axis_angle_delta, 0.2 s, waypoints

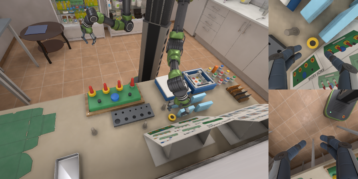R 397 -390 212, 0 0 -100, -37 93 0, 37, tips 0 -28 146, 12 27 147, -12 26 147. L 579 482 107, 0 0 -100, 0 100 0, 62, tips 0 40 146, 12 -40 147, -12 -40 147. Base. Camera 1076 426 814, -56 -29 -78, -51 86 4

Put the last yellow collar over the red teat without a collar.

right position: 0.0 0.0 0.0; gripper: 3.8; thumb: 0.0 -0.1 0.0; index: 0.0 0.0 0.0; middle: 0.0 0.0 0.0
left position: 0.1 -0.1 -1.3; rotation: 0.14 -0.38 0.92 1.1; gripper: 6.3; thumb: 0.0 0.0 0.0; index: 0.0 0.0 0.0; middle: 0.0 0.0 0.0
base: 0.0 0.0 0.0
